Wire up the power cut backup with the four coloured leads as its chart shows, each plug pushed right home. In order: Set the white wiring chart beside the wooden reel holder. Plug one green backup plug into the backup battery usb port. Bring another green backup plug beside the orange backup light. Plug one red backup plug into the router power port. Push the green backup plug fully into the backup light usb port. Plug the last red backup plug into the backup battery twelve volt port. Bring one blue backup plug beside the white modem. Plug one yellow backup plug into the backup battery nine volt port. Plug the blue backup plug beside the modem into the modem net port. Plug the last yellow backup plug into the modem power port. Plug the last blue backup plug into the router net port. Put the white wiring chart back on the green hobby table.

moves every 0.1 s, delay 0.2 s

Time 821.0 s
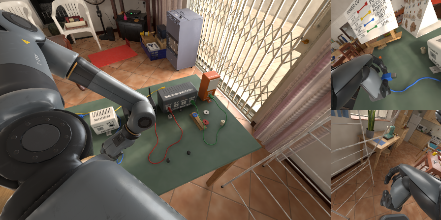C550 R611582266520596522549510414007t517530607i525563609m506544575r487540567e621526199 L454640312481598502577513562002t516468606i525442609m506455563r486458557e425538331 E535550

L495506513t506482493i498522481
L498502504t506486496i499519485m500499499r500499499
Lt505490498i499515488r500499498
Lt504493499i499513490r500499499
hold
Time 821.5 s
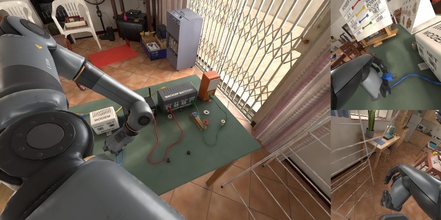C550 R611582266520596522549510414007t517530607i525563609m506544575r487540567e621526199 L451646319482598502577513563003t518469607i525442609m506455562r486457556e425539332 E535550

Lt502490497m500500501r500500501
hold
L500500502
L494499512502504498500
L488498523503508495500
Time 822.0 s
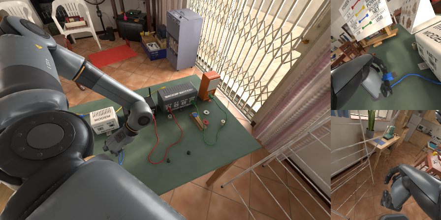C550 R611582266520596522549510414007t517530607i525563609m506544575r487540567e621526199 L451646319482598502577513563005t519470608i525443608m506454563r486456556e425539332 E535550

L484498527504510494500
L484498528504510495500
L488498523503506497500t502488496m500501500
L492499517
L497500510t502487495i499514490
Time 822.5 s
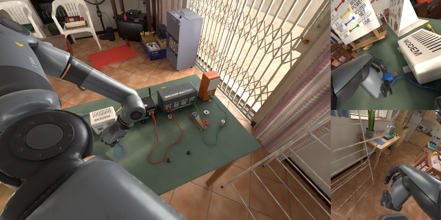C550 R611581266520596522549510414007t517530607i525563609m506544575r487540567e621526199 L445646332491599510586503552005t519470608i525443608m506454563r486456556e417535325 E535550

hold
hold
hold
hold
L498500503500501500500
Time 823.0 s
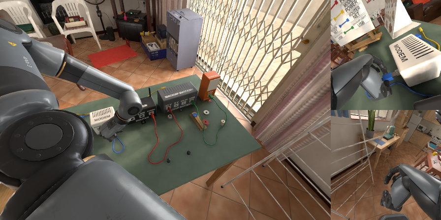C550 R611582266520596522549510414007t517530607i525563609m506544575r487540567e621526199 L444646335492599510586502551005t519470608i525443608m506455563r486456556e417535325 E535550

L496501506499502500500
L495501507
L495500507
L496499508
L497499509
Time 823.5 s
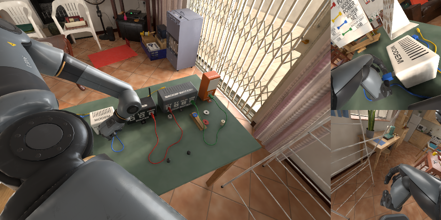C550 R611582266520596522549510414007t517530607i525563609m506544575r487540567e621526199 L442646338492599509587502550005t519470608i525443608m506455563r486456556e417535325 E535550

L497500512t503484494i499515489
L496501514t505482492i499517487
L496501512t507480491i499519486
Lt506477489i498520485
L500500501t506476488i498521484
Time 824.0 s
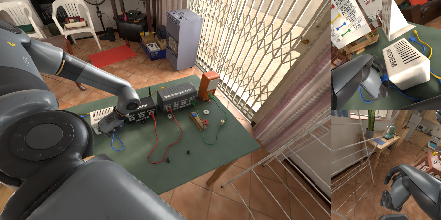C550 R611582266519596522549510414007t517530607i525563609m506544575r487540567e620526199 L441646342492599509587503550004t516470608i525443608m506455563r486456556e417535325 E535550

L502500498
Lt507479489i499520484
L501500498t507481491i499519486
L499500499
hold
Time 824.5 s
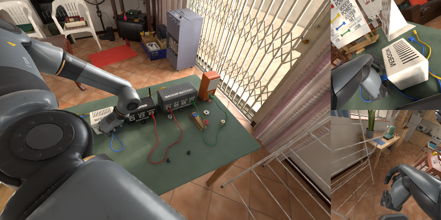C550 R611582266520596522549510414007t517530607i525563609m506544575r487540567e621526199 L441646341492599510587502550003t515469607i525443608m506455563r486456556e417535325 E535550

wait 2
Li499518487
Lt503491496i499509494
Lt500501500i500501500
Li500499500
Lt500501500i500498500
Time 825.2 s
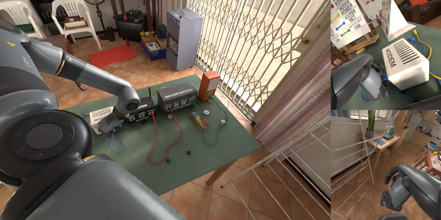C550 R611582266520596522549510414007t517530607i525563609m506544575r487540567e621526199 L441646341492599510587502550005t515470608i525443608m506455563r486456556e417535325 E535550

Lt500502500i500498500
Lt500503500i500497500
Lt501506501i501492500m500501505r500502504
Lt502503500i501494500m500502507r500503506
Lt502500499m500502507r500503506
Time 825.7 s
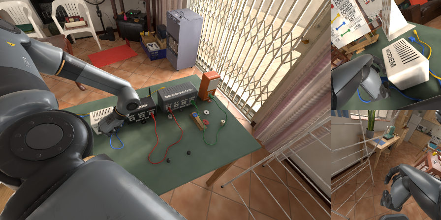C550 R611582266520596522549510414007t517530607i525563609m506544575r487540567e621526199 L441646341492599510587502550011t515474608i525437609m506456564r486457557e417535325 E535550

Lt501498499m500500506r500501506
L501500498501496501500m500499505
L502501496504490502500r500500503
L503501495505486502500e505499504
L504501494506486502500r500500501
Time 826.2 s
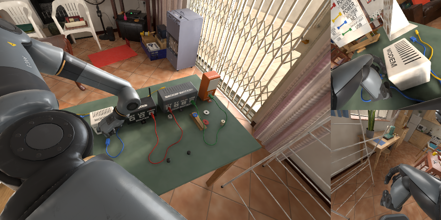C550 R611582266520596522549510414007t517530607i525563609m506544575r487540567e621526199 L441646340490599512583502556012t517474607i526434609m506457574r487460566e417535325 E535550

L504501494506486501500
L504502494505486501500
L503501495505485502500
L503501495506486502500
L502501496504490501500
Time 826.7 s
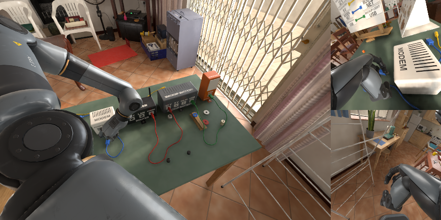C550 R611581266520596522549510414007t517530607i525563609m506544575r487540567e621526199 L443646338482597518565498576012t517474607i526434609m506456574r487460566e419535327 E535550

L501501497501495500500
hold
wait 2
Lt500495500i499505500
hold
Li499505500
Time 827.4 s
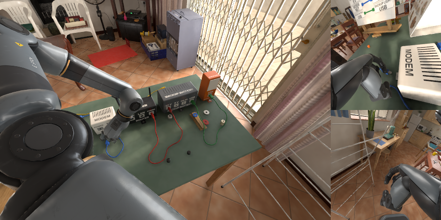C550 R611581266520596522549510414007t517530607i525563609m506544575r487540567e621526199 L443647336480596520557495582012t517474607i526434609m506456574r487460566e419536327 E535550

Li499505500
Lt500499500i499505500
Lt500499500i499505500
Lt500497500i499505500
Lt500496500i499505500
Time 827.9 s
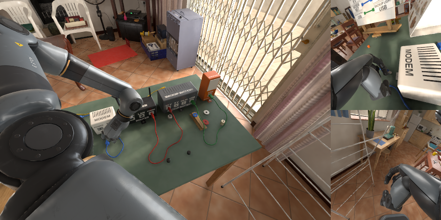C550 R611581266520596522549510414007t517530607i525563609m506544575r487540567e621526199 L443647336480596520558496582003t517469607i525443609m506456574r487460566e419536327 E535550

Lt500496500i499505500
Lt500496500
Lt500496500
Lt500496500
Lt500496500
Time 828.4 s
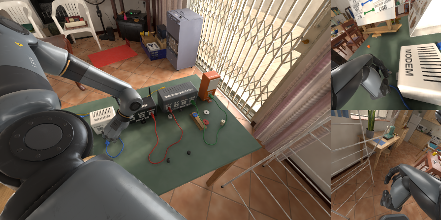C550 R611581266520596522549510414007t517530607i525563609m506544575r487540567e621526199 L443647336480596520558496582000t517464608i524449609m506456574r487460566e419536327 E535550

Lt500498500
Lt501494497i499506496m500500499r500500499
Lt501498498i500503498m500500497r500500497
hold
L499500503m500500497r500500497
L497500508m500500497r500500497
L496499511r500499498
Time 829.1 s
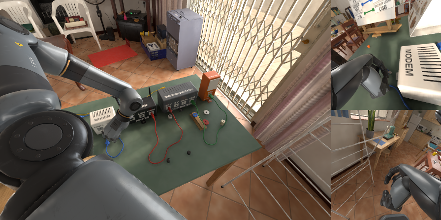C550 R611581266520596522549510414007t517530607i525563609m506544575r487540567e621526199 L443647336480596520558496582000t517461607i524450609m506456572r487460564e419536327 E535550

L496499511i500501499
L498500508t500499499
hold
L501500497
L503500491
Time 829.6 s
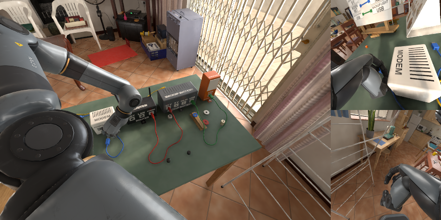C550 R611581266520596522549510414007t517530607i525563609m506544575r487540567e621526199 L442647341480596519557496582000t517461607i524450608m506456569r487459561e419536327 E535550

L503500491
hold
hold
L500500500t501498500i500502499
L501500497
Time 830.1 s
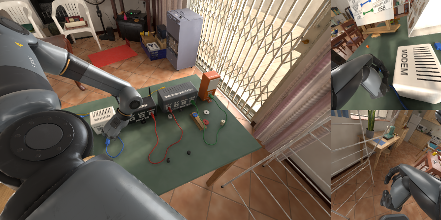C550 R611581266520596522549510414007t517530607i525563609m506544575r487540567e621526199 L443647338480596520558495582000t517461607i524450608m506456569r487459561e419536327 E535550

L503500493
hold
hold
hold
L503499492
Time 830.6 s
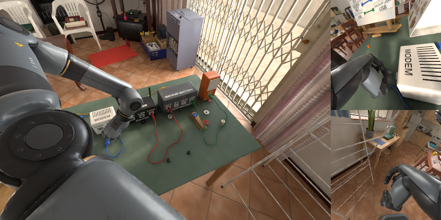C550 R611581266520596522549510414007t517530607i525563609m506544575r487540567e621526199 L444647337480596520558495582000t517461607i524450608m506456569r487459561e419536327 E535550

L506499483i500501499
L508499477
L510498472
L511498469500500500500
L511498470500501500500
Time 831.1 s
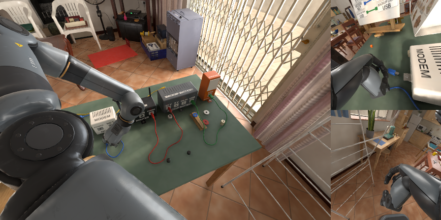C550 R611581266520596522549510414007t517530607i525563609m506544575r487540567e621526199 L447646327480596520558495582000t517461607i524450608m506456569r487459561e418536327 E535550

L507499482498506499500
L502500495495511498500
L498500501494514498500
L498500502494515499500e502499502
L499500502494514499500
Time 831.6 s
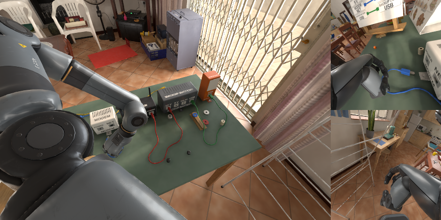C550 R611581266519596522549510414007t517530607i525563609m506544575r487540567e621526199 L449646319484597517569498573000t517461607i524450608m506456569r487459561e419537327 E535550

L499500502494514498500
L499499502495514498500
L499499502495513499500
L499500502497508499500
hold
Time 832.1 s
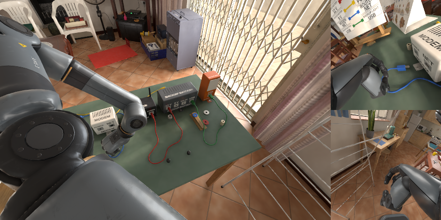C550 R611582266520596522549510414007t517530607i525563609m506544575r487540567e621526199 L449646320491599510585503552000t517461607i524450608m506456569r487459561e420537328 E535550

L500500500500501500500
hold
L501501499500499500500
L503505497501497500500
L505510495502494500500e511504509
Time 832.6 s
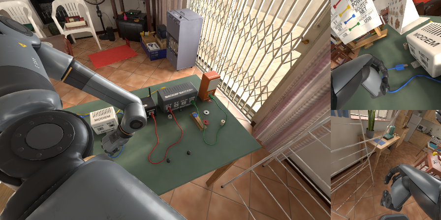C550 R611582266520596522549510414007t517530607i525563609m506544575r487540567e621526199 L449646320491599510586503550000t517461607i524450608m506456569r487459561e420537328 E535550

L505509496503490500500
L503505499504486500500
L501504498505484500500
L500504499505484500500
L500503499504484500500
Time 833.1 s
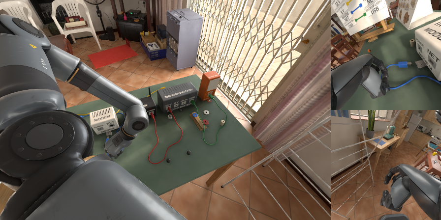C550 R611582266519596522549510414007t517530607i525563609m506544575r487540567e620526199 L451650319489598514575499567000t517461607i524450608m506456569r487459561e422538330 E535550

L501503499504484501500
L501504499505484502500
L501505499504485501500
L501507500503489500500
L501509500502494500500i500503499
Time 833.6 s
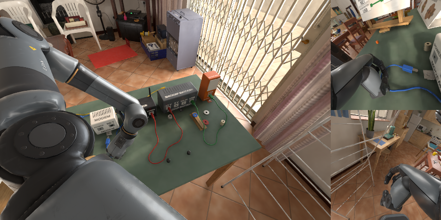C550 R611582266519596522549510414007t517530607i525563609m506544575r487540567e620526199 L451652319482597518552494585000t517461607i524450608m506456569r487459561e421539330 E535550

Lt502490495i499511494
L501502500500499500500t504482489i499518487m500500499r500500499
L500501500t505477485i499521481m500500497r500499498
Lr500500497
Li499520483m500500497r500499497
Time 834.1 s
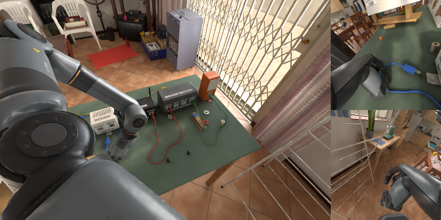C550 R611582266520596522549510414007t517530607i525563609m506544575r487540567e621526199 L451654319480596518546493588000t516458606i524452608m506456568r487458560e422541330 E535550

Lt507481488m500499498
Lt507487492i499512489m500500499
Lt504501500i501496500m500500504r500501503
Lt504517505i502481505m500500506r500503507
Lt501522507i502478506m500499507r500502508
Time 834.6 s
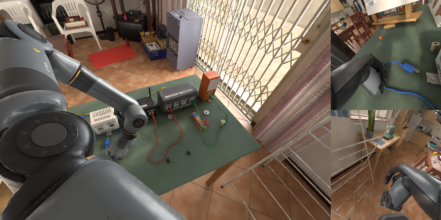C550 R611582266520596522549510414007t517530607i525563609m506544575r487540567e621526199 L451654319480596518547493588000t514451601i524459603m506456566r487458558e422541330 E535550

Lt501521507i502479506m500500506
Lt503515504r500500503
Lt503509501i501493501
Lt503506501m500500501
L498496499500502501500i500496501
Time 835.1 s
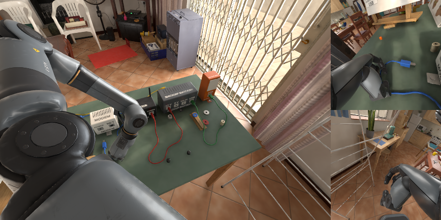C550 R611582266520596522549510414007t517530607i525563609m506544575r487540567e621526199 L451654319480596518547493588011t517473608i526436608m506456574r487460567e422540330 E535550

L496487496500506502500i500498501
L494481493500508502500t500495498i500505498m500500498r500499499
L491482490499508502500t499490496i499510496m500500497r500500497
L492488492499506502500t499498500i500500501m500500501r500500501
L496495496500503501500t499501501i500496502m500500502r500500501
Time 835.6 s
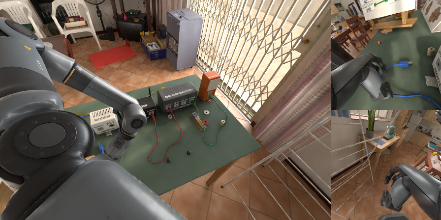C550 R611582266520596522549510414007t517530607i525563609m506544575r487540567e621526199 L449648316480596520555495583008t518472606i525438607m506456573r487460565e419537327 E535550

hold
hold
hold
L488503501500495500500
L477506503500490500500
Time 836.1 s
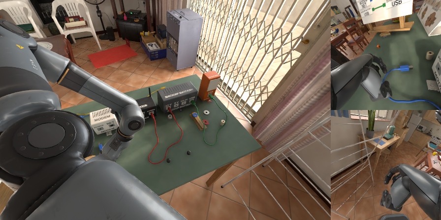C550 R611582266520596522549510414007t517530607i525563609m506544575r487540567e621526199 L448646315480596520558495582011t517473607i526434609m506456575r487460566e418537326 E535550

L472509504500487500500
L473512504500487500500
L480515503500490500500
L488516502500494500500
L495516502500497500500
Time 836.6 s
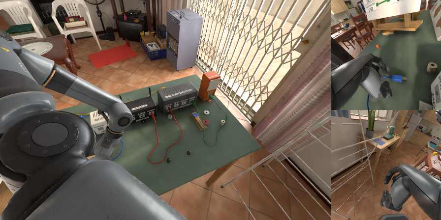C550 R611582266520596522549510414007t517530607i525563609m506544575r487540567e621526199 L435652317476596516540495592011t517473607i526434609m506456575r487460566e412536321 E535550

L498514500
L499513500
Lt499499501i500500501
Lt499495500i500503500m500500497r500500498
Lt499492499i499506499r500500497
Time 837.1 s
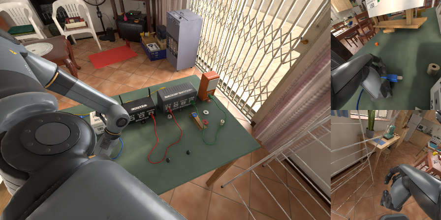C550 R611582266519596522549510414007t517530607i525563609m506544575r487540567e620526200 L433655318475596515537495593010t519472605i526435606m506456575r487460566e413537323 E535550

Lt499490499i499508499m500500497r500500497
L498511501t499492500m500500497r500500497
Lt499496502i500502502m500500497r500500497
Lm500500497r500500497
Lt498501503i500499503m500500497r500500497
